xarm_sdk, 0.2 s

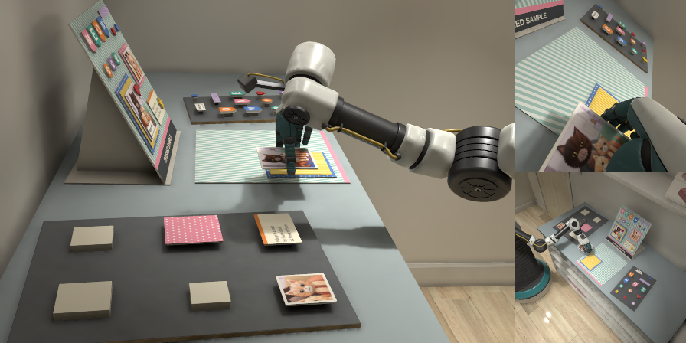R 464 -609 64, -1 -1 -100, 1 -100 1, 96, tips 15 -12 123, 21 101 125, 4 99 125, -13 101 122, -28 94 107. Base. Camera 631 498 506, -9 -92 -39, -100 9 4
arm.set_servo_cartesian([463.8, -609.1, 64.4, 179.5, 0.4, 0.6])
arm.set_gripper_position(850)
arm.move_thumb(14.6, -12.0, 123.0)
arm.move_index(20.9, 101.0, 125.1)
arm.move_middle(4.3, 99.0, 125.3)
arm.move_ring(-12.6, 101.1, 121.6)
arm.move_little(-27.9, 94.1, 107.4)
base.move(0.0, 0.0, 0.0)

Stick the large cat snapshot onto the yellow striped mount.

arm.set_servo_cartesian([444.1, -658.4, 66.2, 179.2, 0.1, 0.1])
arm.set_gripper_position(729)
arm.move_thumb(13.4, -2.0, 126.1)
arm.move_index(20.8, 96.0, 126.8)
arm.move_middle(4.3, 94.7, 125.5)
arm.move_ring(-12.6, 99.9, 121.5)
arm.move_little(-27.9, 94.1, 107.6)
base.move(0.1, 0.0, 0.0)
